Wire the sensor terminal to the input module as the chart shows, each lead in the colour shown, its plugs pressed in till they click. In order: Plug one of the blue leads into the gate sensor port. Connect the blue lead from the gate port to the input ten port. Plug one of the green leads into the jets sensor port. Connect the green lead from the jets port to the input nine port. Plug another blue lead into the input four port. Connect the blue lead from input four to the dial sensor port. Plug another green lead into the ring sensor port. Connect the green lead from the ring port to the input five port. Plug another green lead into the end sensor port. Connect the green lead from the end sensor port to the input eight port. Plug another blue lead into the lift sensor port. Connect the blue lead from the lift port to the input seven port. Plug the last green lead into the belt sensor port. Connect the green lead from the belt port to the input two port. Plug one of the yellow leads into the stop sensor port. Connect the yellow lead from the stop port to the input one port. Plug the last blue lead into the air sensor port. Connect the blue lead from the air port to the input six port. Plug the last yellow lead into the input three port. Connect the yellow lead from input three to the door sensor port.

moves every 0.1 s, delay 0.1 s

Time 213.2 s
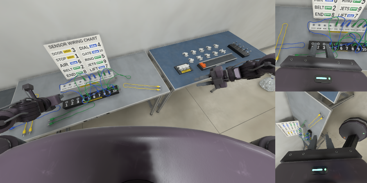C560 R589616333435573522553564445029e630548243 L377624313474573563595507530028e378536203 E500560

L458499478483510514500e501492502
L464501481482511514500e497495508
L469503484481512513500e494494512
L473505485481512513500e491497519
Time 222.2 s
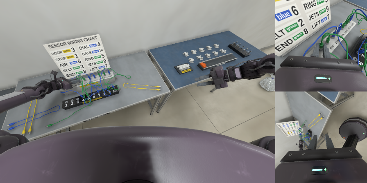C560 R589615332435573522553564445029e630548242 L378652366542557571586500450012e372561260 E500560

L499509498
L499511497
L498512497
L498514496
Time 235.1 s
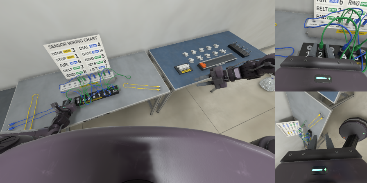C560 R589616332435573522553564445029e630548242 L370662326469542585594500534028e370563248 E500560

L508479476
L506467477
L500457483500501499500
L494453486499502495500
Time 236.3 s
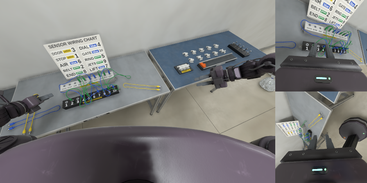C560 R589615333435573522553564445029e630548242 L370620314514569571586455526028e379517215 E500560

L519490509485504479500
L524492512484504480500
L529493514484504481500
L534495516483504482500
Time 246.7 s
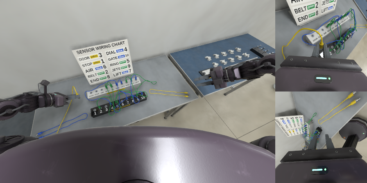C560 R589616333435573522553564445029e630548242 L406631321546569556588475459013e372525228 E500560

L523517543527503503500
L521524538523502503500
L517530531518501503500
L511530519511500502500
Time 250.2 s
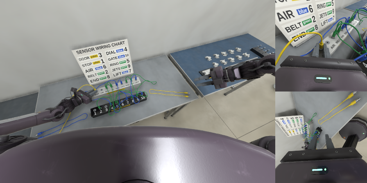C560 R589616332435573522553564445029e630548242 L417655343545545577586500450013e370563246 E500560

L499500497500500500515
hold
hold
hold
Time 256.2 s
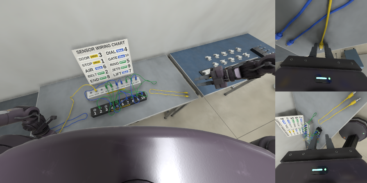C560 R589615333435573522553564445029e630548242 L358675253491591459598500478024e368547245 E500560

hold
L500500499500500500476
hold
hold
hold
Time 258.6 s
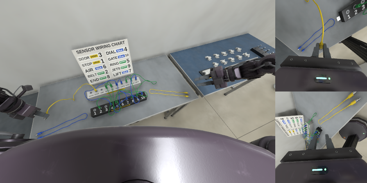C560 R589615332435573522553564445029e630548242 L375626290515599506594488467013e384501236 E500560

L530489532524504489500
L532495528524503490500
L534501525525503490500
L535506520526503491500
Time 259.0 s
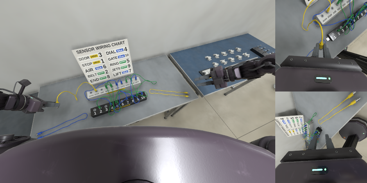C560 R589615333435573522553564445029e630548242 L389623303531587539589487457013e382506225 E500560

L537511516526502492500
L539518511525502492500
L539526506524502493500
L537534501522501494500
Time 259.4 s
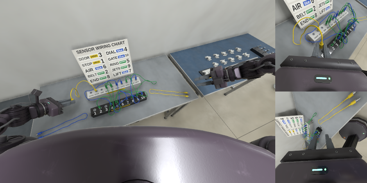C560 R589615333435573522553564445029e630548242 L406630309542562566586494450013e374521225 E500560

L533540496519500495500
L526542493514500497500
L520541493508500498500
L512535495504500499500
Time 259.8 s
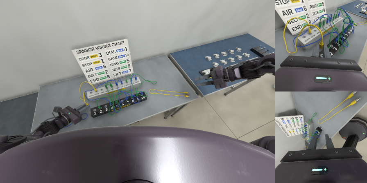C560 R589615333435573522554564445029e631548242 L417646308546544577586500449013e368541235 E500560

L506527496
L502514497
L500504499
hold
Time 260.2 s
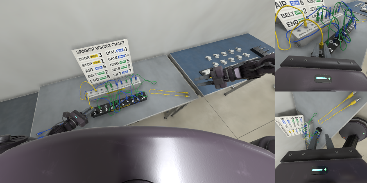C560 R589615333435573522553564445029e630548242 L420656307546542578586500449013e368555240 E500560

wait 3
L499499499
hold
L499499499
hold
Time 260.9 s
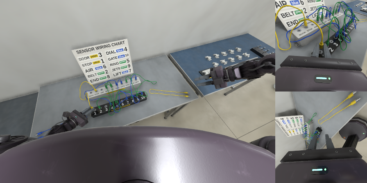C560 R589615333435573522553564445029e630548242 L419656307546543578586500449013e368555241 E500560

hold
L500504499
L500509499
L500509499
L500507499500499500500
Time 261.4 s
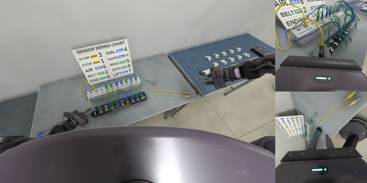C560 R589615333435573522553564445029e630548242 L419658307546542578586500449013e368557242 E500560

L500506499
L500507499
L499509498
L499510497
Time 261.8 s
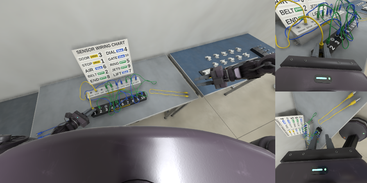C560 R589615333435573522553564445029e630548242 L419660307545542579587501450013e369560243 E500560

L498512497
L498512497
L498510496
hold
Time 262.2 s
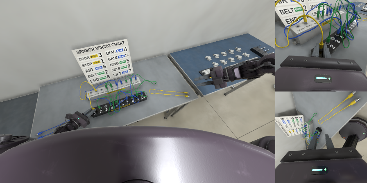C560 R589616333435573522553565445029e630548243 L419662307546540580587501450013e369563244 E500560

L499506498
L500502499
L500501499
hold
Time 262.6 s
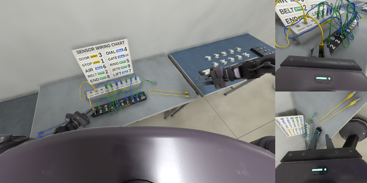C560 R589616333435573522553564445029e630548243 L419662307545541579587500450013e369561243 E500560

hold
hold
L500500499500500500515
hold
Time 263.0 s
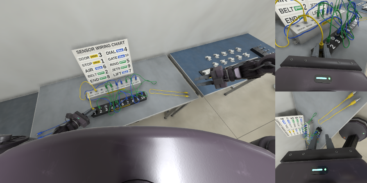C560 R589615333435573522553564445029e630548242 L419662307545542579587500450013e369561243 E500560

hold
hold
L500500499
hold
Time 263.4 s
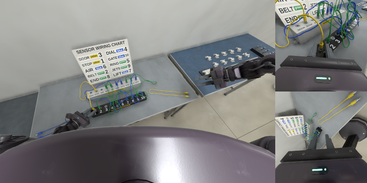C560 R589615333435573522553564445029e630548242 L419662307545542579587500450028e369561243 E500560

L499498497
L493490488
L485481477499500501500
L476476473498500504500
L469476473496499508500
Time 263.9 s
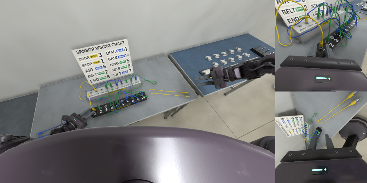C560 R589615332435573522553564445029e630548242 L416658302545543578587501450028e368555240 E500560

L462482476492499515500
L459489478489499521500
L459493481487499523500
L461496483486500522500e512460487
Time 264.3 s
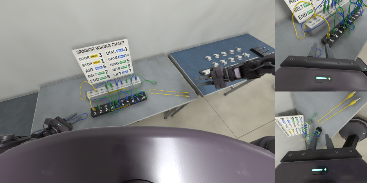C560 R589615333435573522553564445029e630548242 L400650291532560573586514451028e369534233 E500560

L462498484486501522500e511467491
L463499485485501522500
L464501486484501521500
L464502486483502520500
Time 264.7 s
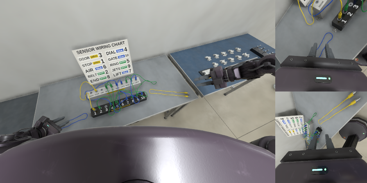C560 R589616333435573522553564445029e630548242 L383649285508582557578531445028e374519230 E500560

L464502486482502519500
L464503487482502519500
L465503487481503518500
L465504487480503517500
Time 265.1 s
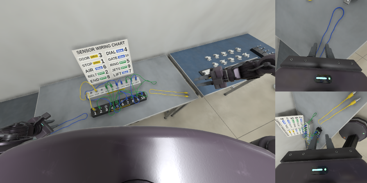C560 R589616333435573522553564445029e630548242 L367650279483592534565537433028e376514232 E500560

L465505488479502517500
L466506488479502516500
L465507488478502515500
L464508488477502514500
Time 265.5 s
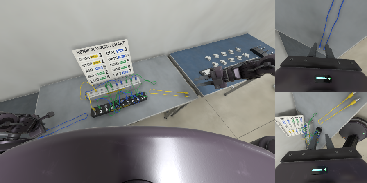C560 R589616333435573522553564445029e630548242 L350653273457590503552527419028e372524238 E500560

L464510488477502513500
L465513487478501512500
L469517488481500510500
L476520490485500507500
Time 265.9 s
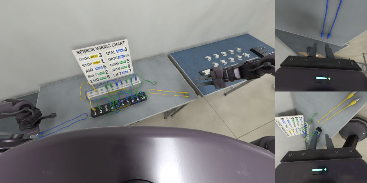C560 R589616332435573522553564445029e630548242 L335656269442579479546510412028e368540241 E500560

L487514493491500503500
hold
hold
hold
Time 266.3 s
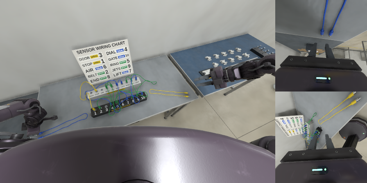C560 R589616332435573522554564445029e631548242 L329662267437571468546500411028e368553242 E500560

hold
hold
hold
L501501499
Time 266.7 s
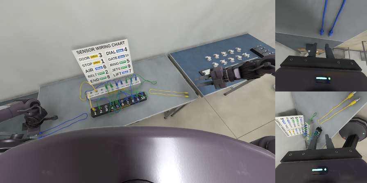C560 R589616332435573522553564445029e631548242 L329662267437571468546500411028e368554243 E500560

hold
hold
hold
L500511499500500501496
L499522499
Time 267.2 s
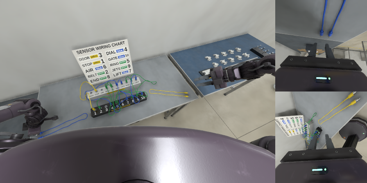C560 R589616332435573522553564445029e630548242 L329662267437571468546500411028e368554243 E500560

L500524499
L500519500
L500513500
L500508499
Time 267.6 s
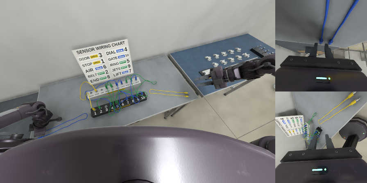C560 R589616332435573522554564445029e631548242 L329672267437570467546500411024e370564243 E500560

L501505499
L501503499
hold
hold
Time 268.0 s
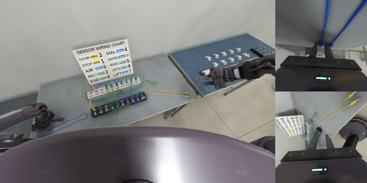C560 R589616332435573522553564445029e630548242 L329675267437570468546500411024e370565243 E500560

L500500499500500500476
hold
hold
hold
L500500499
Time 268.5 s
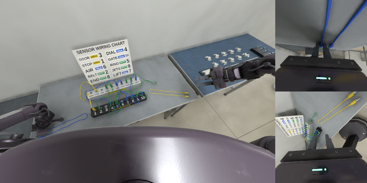C560 R589616332435573522553564445029e630548242 L329675267437570468546500411013e370565243 E500560

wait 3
L501484501
L502467503501499499500
L504455510504499499500
L507450516507498499500
